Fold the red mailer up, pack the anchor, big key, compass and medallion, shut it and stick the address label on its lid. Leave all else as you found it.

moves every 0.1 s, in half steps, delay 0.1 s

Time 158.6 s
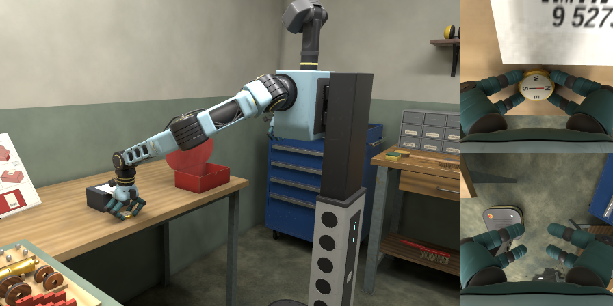C513 R560590695500600500559500580028t519478609i519522609m481522609r481478609e632520675 L408632536493600505560500580032t519524610i519476610m481477608r481523608e470546496

L502454499
L511424512
L529408536501500502500
L553410566502500503500
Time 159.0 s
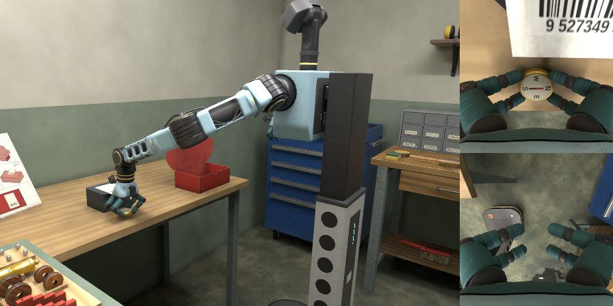C513 R559590695500600500559500580028t519478609i519522609m481522609r481478609e632520675 L408626537493600505559500580031t519524610i519476610m481477609r481523608e471542492

L574422593503500505500
L587434608503498505500
L593442618505498504500
L597446623505500504500
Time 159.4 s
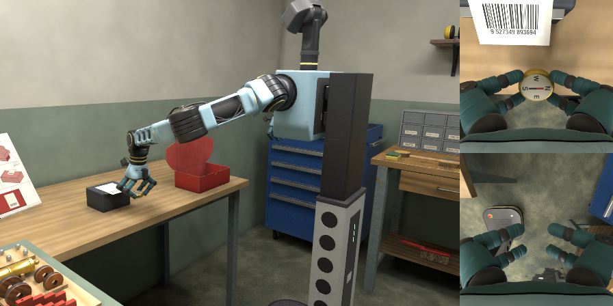C513 R560590695500600500559500580028t519478609i519522609m481522609r481478609e632520675 L419614551490599506559501581031t519524610i519476610m481477609r481523608e471539490

L600448623505500504500
L600448623505500504500e482510549
L597448623506500505500e480512560
L597450623506500505500
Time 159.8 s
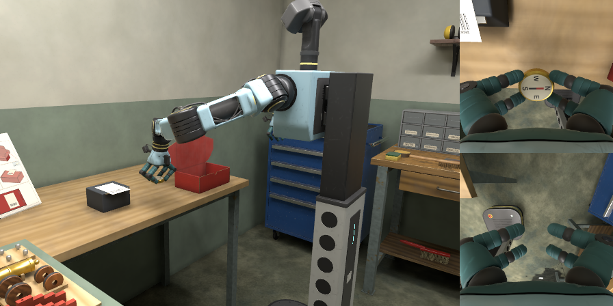C513 R560590695500600500559500580028t519478609i519522609m481522609r481478609e632520675 L432607568488599508559501581031t519524610i519476610m481477609r481523608e469541494

L595454624506500505500
L593460628503500505500
L590468630503500505500
L586476635505500507500
